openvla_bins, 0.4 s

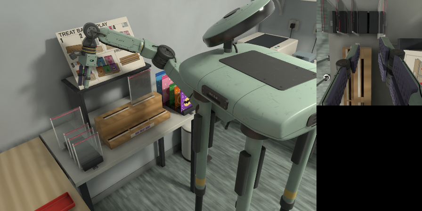R -351 -106 1196, -21 93 31, -64 -37 67, 30. Base. Camera 862, -6 -85 -53

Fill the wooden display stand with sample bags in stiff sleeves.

70 167 121 129 128 126 64 128 128 128
